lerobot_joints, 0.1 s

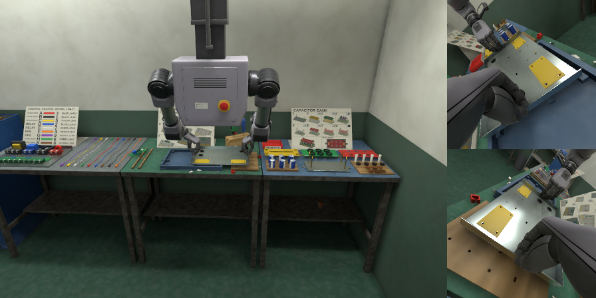R joints 29 -1 64 34 -92 -89, 527 -167 833, 0 -4 -100, -1 100 -4, 0, tips 14 42 124, 21 52 124, 5 53 125, -11 53 122, -29 50 110. L joints 29 2 62 38 -92 -91, 526 190 830, 0 2 -100, 1 100 2, 0, tips 14 -42 124, 21 -52 124, 5 -52 125, -11 -52 122, -29 -49 109. Torso joints 552. Base. Camera -1153 -120 1599, 91 6 -40, 6 -100 -1
{"right_j1.pos": 28.5, "right_j2.pos": -1.3, "right_j3.pos": 63.6, "right_j4.pos": 33.5, "right_j5.pos": -91.6, "right_j6.pos": -88.6, "right_grip.pos": 0, "right_thumb_x.pos": 14.3, "right_thumb_y.pos": 41.9, "right_thumb_z.pos": 123.9, "right_index_x.pos": 20.9, "right_index_y.pos": 52.4, "right_index_z.pos": 124.5, "right_middle_x.pos": 5.0, "right_middle_y.pos": 52.7, "right_middle_z.pos": 125.2, "right_ring_x.pos": -11.3, "right_ring_y.pos": 52.7, "right_ring_z.pos": 121.7, "right_little_x.pos": -28.7, "right_little_y.pos": 50.1, "right_little_z.pos": 109.6, "left_j1.pos": 29.1, "left_j2.pos": 1.9, "left_j3.pos": 61.9, "left_j4.pos": 37.6, "left_j5.pos": -91.8, "left_j6.pos": -90.6, "left_grip.pos": 0, "left_thumb_x.pos": 14.1, "left_thumb_y.pos": -41.6, "left_thumb_z.pos": 123.8, "left_index_x.pos": 20.9, "left_index_y.pos": -52.1, "left_index_z.pos": 124.3, "left_middle_x.pos": 5.0, "left_middle_y.pos": -52.4, "left_middle_z.pos": 125.3, "left_ring_x.pos": -11.2, "left_ring_y.pos": -52.1, "left_ring_z.pos": 122.1, "left_little_x.pos": -28.6, "left_little_y.pos": -49.4, "left_little_z.pos": 108.8, "t1.pos": 552.4, "forward.pos": 0.0, "left.pos": 0.0, "turn_left.pos": 0.0}

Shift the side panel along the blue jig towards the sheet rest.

{"right_j1.pos": 28.5, "right_j2.pos": -1.3, "right_j3.pos": 64.0, "right_j4.pos": 33.4, "right_j5.pos": -91.9, "right_j6.pos": -88.2, "right_grip.pos": 0, "right_thumb_x.pos": 21.9, "right_thumb_y.pos": 82.6, "right_thumb_z.pos": 98.3, "right_index_x.pos": 18.9, "right_index_y.pos": 31.8, "right_index_z.pos": 113.0, "right_middle_x.pos": 5.0, "right_middle_y.pos": 39.1, "right_middle_z.pos": 118.1, "right_ring_x.pos": -10.3, "right_ring_y.pos": 46.0, "right_ring_z.pos": 118.7, "right_little_x.pos": -29.1, "right_little_y.pos": 49.9, "right_little_z.pos": 109.6, "left_j1.pos": 29.1, "left_j2.pos": 1.9, "left_j3.pos": 62.5, "left_j4.pos": 37.6, "left_j5.pos": -92.1, "left_j6.pos": -90.0, "left_grip.pos": 1, "left_thumb_x.pos": 21.9, "left_thumb_y.pos": -82.6, "left_thumb_z.pos": 97.4, "left_index_x.pos": 18.9, "left_index_y.pos": -31.8, "left_index_z.pos": 113.2, "left_middle_x.pos": 5.0, "left_middle_y.pos": -38.8, "left_middle_z.pos": 117.6, "left_ring_x.pos": -10.2, "left_ring_y.pos": -43.4, "left_ring_z.pos": 118.4, "left_little_x.pos": -28.2, "left_little_y.pos": -49.5, "left_little_z.pos": 108.8, "t1.pos": 552.6, "forward.pos": 0.0, "left.pos": 0.0, "turn_left.pos": 0.0}
